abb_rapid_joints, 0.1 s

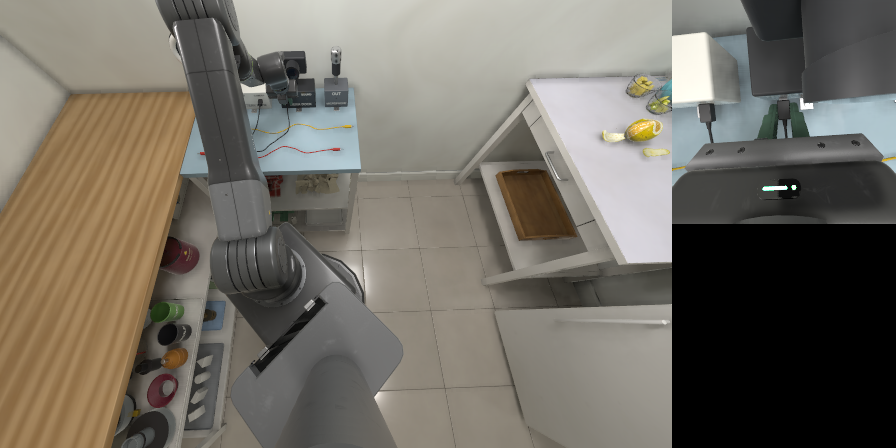R joints 36 64 65 -8 23 14, 593 -488 55, 33 -31 -89, -69 -72 0, 17. Torso joints 484. Base. Camera -129 -42 720, 27 -27 -92, -71 -70 0
MoveAbsJ [36.4,64.3,65.4,-7.7,23.4,13.6], vmax, fine, tool0;
g_MoveTo 16.8;
Set_torso [483.9];
Set_base [0.0,0.0,0.0];

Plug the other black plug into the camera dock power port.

MoveAbsJ [36.5,65.0,63.8,-7.8,23.6,13.7], vmax, fine, tool0;
g_MoveTo 0.0;
